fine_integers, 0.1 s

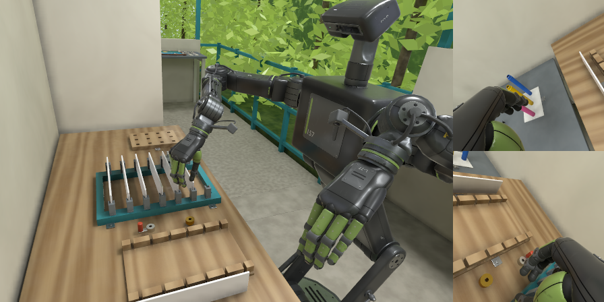R 470 -110 973, 3 2 -100, 87 49 3, 23, tips 15 28 124, 23 66 126, 6 66 126, -10 40 66, -21 39 60. L 349 339 1106, 0 0 -100, -97 -25 0, 96, tips 15 12 123, 21 -106 124, 4 -106 125, -13 -107 122, -28 -104 102. Base. Camera 666 615 1434, -36 -83 -43, -93 37 7
47005,-10956,97334,15829,26952,451,2327,1488,2797,12445,2339,6646,12590,622,6601,12552,-992,3992,6611,-2143,3904,5959,34870,33863,110637,24819,-19233,-38,9600,1503,1197,12309,2111,-10565,12424,398,-10618,12530,-1256,-10691,12154,-2814,-10436,10223,0,0,0

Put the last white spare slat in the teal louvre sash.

47919,-6032,97382,13582,28247,562,2340,1495,2727,12443,2335,6641,12591,619,6583,12545,-993,3973,6573,-2123,3905,5969,34871,33861,110618,24815,-19229,-41,9600,1501,1195,12310,2112,-10563,12425,398,-10616,12531,-1257,-10692,12153,-2815,-10435,10223,3,-3,0
